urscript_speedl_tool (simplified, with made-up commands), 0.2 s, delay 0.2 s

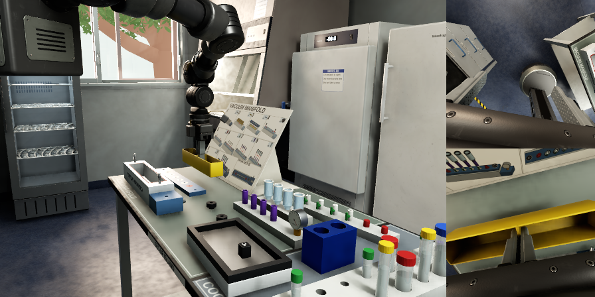R -76 266 1161, 0 100 1, 46 0 -89, 3. L -721 -90 1264, 0 100 0, 96 0 -29, 110. Base. Camera 362, 0 20 98, 100 0 0

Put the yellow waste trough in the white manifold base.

right: speedl(in_tool([-0.185, -0.031, -0.093, 0.00, 0.00, 0.00]), a=5)
right: rq_move(255)
left: speedl(in_tool([0.000, 0.000, 0.000, 0.00, 0.00, 0.00]), a=5)
left: rq_move(0)
set_base([0.000, 0.000, 0.00])
